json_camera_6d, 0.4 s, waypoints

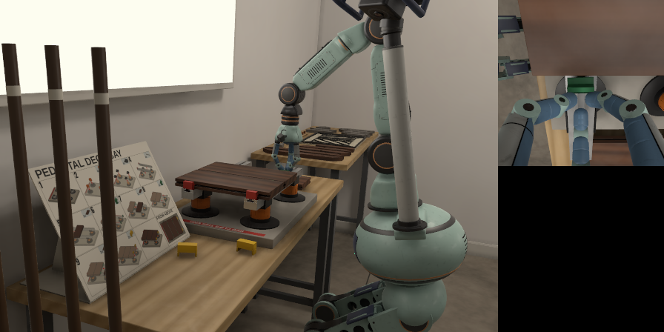R 129 5 1585, -5 97 22, -62 -20 76, 12, tips 0 -14 146, 12 7 147, -12 7 147. Base. Camera 499, 5 -97 -22
{"arm": {"position": [0.129, 0.005, 1.585], "rotation": [-0.784, 0.093, -0.613, -0.618, -0.205, 0.759], "gripper": 0.012, "thumb": [0.000, -0.014, 0.146], "index": [0.012, 0.007, 0.147], "middle": [-0.012, 0.007, 0.147]}, "base": [0.000, 0.000, 0.000]}

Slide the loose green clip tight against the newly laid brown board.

{"arm": {"position": [0.126, 0.011, 1.579], "rotation": [-0.784, 0.093, -0.613, -0.618, -0.205, 0.759], "gripper": 0.014, "thumb": [0.000, -0.015, 0.146], "index": [0.013, 0.008, 0.147], "middle": [-0.013, 0.007, 0.147]}, "base": [0.000, 0.000, 0.000]}
